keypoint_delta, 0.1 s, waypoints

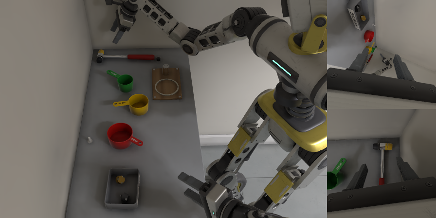R -209 859 1227, -50 87 -3, -20 -8 98, 70. L 61 784 453, -70 27 66, -26 -96 11, 60. Base. Camera 991, 0 73 68, 100 0 0

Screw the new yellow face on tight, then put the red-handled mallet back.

done
